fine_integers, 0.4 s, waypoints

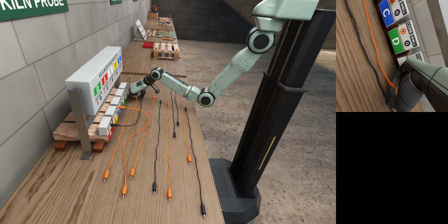R 725 -210 1, 15 -46 -88, 95 31 0, 1, tips 22 41 128, 25 69 129, 8 53 84, -14 48 75. Base. Camera 535 939 622, -3 -85 -53, -100 0 6
72477,-20981,134,15920,21893,-4038,85,2191,4090,12819,2453,6906,12908,799,5265,8418,-1350,4826,7524,0,0,0

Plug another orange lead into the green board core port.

72277,-20982,534,15816,21957,-4008,55,2395,5173,12344,2654,5973,12540,802,5268,7758,-1349,4930,7012,59,0,-7
